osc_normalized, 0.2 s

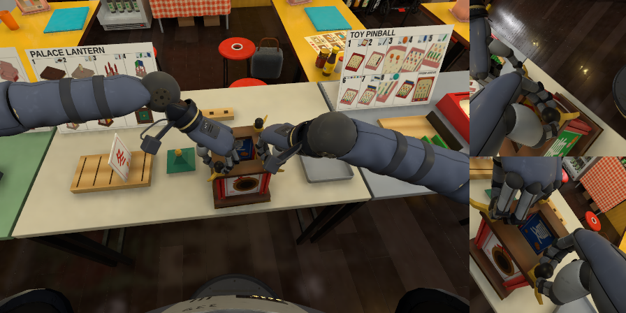R 432 -89 217, 0 -2 -100, 85 53 -1, 18, tips 15 31 123, 23 65 125, 6 64 124, -10 40 60, -21 39 54. L 414 41 218, 0 1 -100, 23 97 1, 18, tips 14 -31 124, 24 -64 125, 6 -65 124, -10 -40 60, -21 -40 55. Base. Head 0 56. Camera 121 0 694, 56 0 -83, 0 -100 0

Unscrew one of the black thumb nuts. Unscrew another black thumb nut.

[-0.001, 0.000, -0.003, 0.004, 0.004, 0.434, 0.93, 0.000, 0.000, 0.000, 0.000, 0.000, 0.000, 0.000, 0.000, 0.000, 0.000, 0.003, -0.008, -0.002, 0.006, -0.005, 0.004, 0.003, -0.003, 0.003, -0.012, 0.430, 0.94, 0.003, -0.009, -0.004, 0.000, 0.000, 0.000, 0.002, 0.010, 0.000, 0.001, -0.006, -0.017, -0.001, -0.004, -0.008, 0.000, 0.000, 0.000, 0.000, 0.000]
